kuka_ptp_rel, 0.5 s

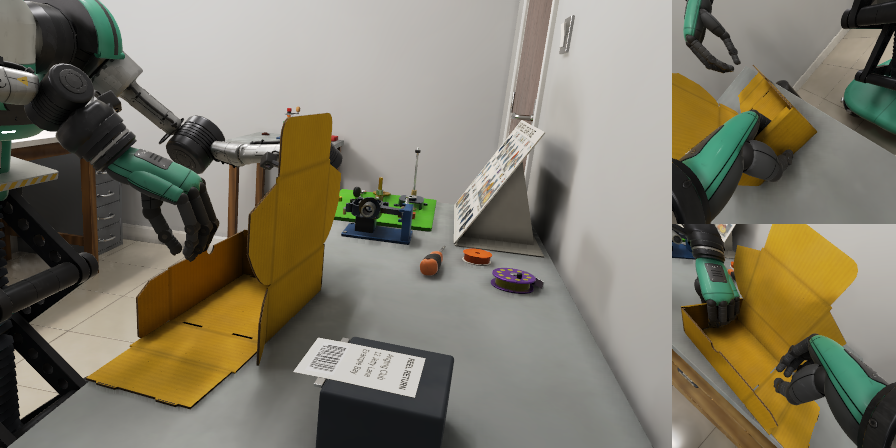R joints 105 67 -110 129 46 -44 66, 480 -135 121, 9 17 -98, 95 29 13, 9, tips 15 37 123, 21 60 125, 4 60 125, -13 60 122, -28 62 109. L joints 53 22 -37 72 78 -90 -78, 526 90 22, 1 -5 -100, 27 96 -4, 2, tips 18 -42 120, 20 -60 124, 5 -59 123, -13 -56 120, -28 -61 109. Torso joints 212. Base. Camera 818 -753 344, -21 94 -26, 97 24 8

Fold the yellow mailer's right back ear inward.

R: PTP_REL {A1 4.73, A2 6.61, A3 -10.26, A4 -13.68, A5 35.46, A6 25.30, A7 -51.39}
R: GRIP(3.4)
R: SET_thumb({thumb_x 0.2, thumb_y 3.3, thumb_z -0.8})
R: SET_index({index_x -0.4, index_y -3.6, index_z -0.4})
R: SET_middle({middle_x 0.4, middle_y -3.5, middle_z -0.2})
R: SET_ring({ring_x 0.0, ring_y -1.6, ring_z -0.1})
R: SET_little({little_x 0.9, little_y -1.9, little_z 0.0})
L: PTP_REL {A1 0.01, A2 -0.04, A3 -0.02, A4 -0.10, A5 -0.01, A6 0.02, A7 -0.04}
L: GRIP(0.0)
